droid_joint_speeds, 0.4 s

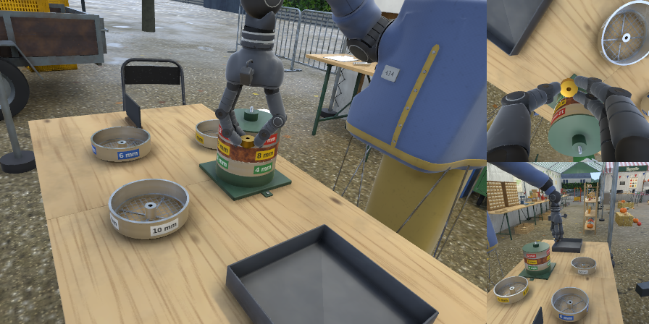R joints 130 5 -124 97 -56 37 -135, 736 98 188, -2 0 -100, 71 -71 -1, 21, tips 0 -23 176, 15 20 177, -15 21 177. Torso joints 509. Camera 1049 622 445, -45 -76 -46, -88 46 9

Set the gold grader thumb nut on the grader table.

[-0.33, -0.13, -0.01, -0.14, 0.01, -0.26, 0.45, 0.96, 0.000, 0.000, 0.000, 0.000, 0.000, 0.000, 0.000, 0.000, 0.000, 0.000]
